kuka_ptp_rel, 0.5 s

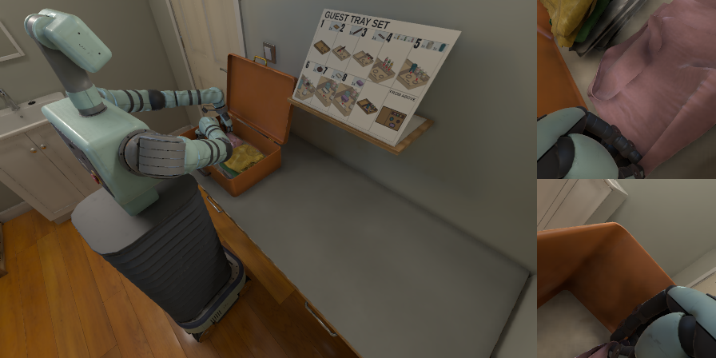R joints 58 -5 -65 53 77 -44 -13, 417 223 53, 3 15 -99, 17 97 15, 0, tips 13 35 103, 18 47 105, 3 47 104. L joints 60 29 -54 48 99 -83 -46, 569 202 52, 7 40 -91, 0 92 40, 0, tips 14 -36 102, 18 -47 105, 4 -47 105. Torso joints 327. Base. Camera -128 -755 836, 50 48 -72, 64 -77 -7

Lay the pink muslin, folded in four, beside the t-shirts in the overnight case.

R: PTP_REL {A1 1.63, A2 -2.05, A3 -2.58, A4 -5.42, A5 4.11, A6 3.61, A7 -4.27}
L: PTP_REL {A1 -0.20, A2 -1.08, A3 -0.17, A4 -2.88, A5 -0.96, A6 1.44, A7 -2.30}
